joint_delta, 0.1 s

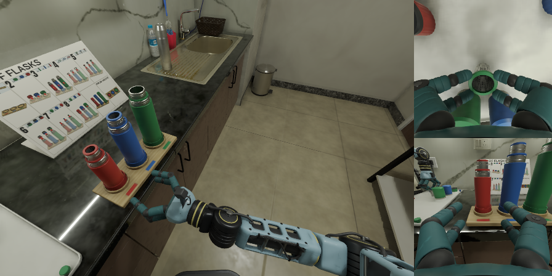R joints 20 28 -73 120 -33 -15 150, 340 153 937, 43 90 0, 90 -43 0, 69, tips 19 -42 131, 19 43 132, -19 42 131, -19 -43 132. L joints 97 121 -100 83 -93 86 16, 180 694 892, 0 1 -100, 60 80 1, 29, tips 19 22 109, 19 -23 109, -19 -22 109, -19 23 109. Torso joints 668. Base. Camera 130 0 1368, 68 -2 -74, -3 -100 0

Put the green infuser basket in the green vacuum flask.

R500500500500500500500499t500500500i500500500m500501500r500500500 L500500500499500500500494t500500501i500505500m500499500r500495500 B500500500
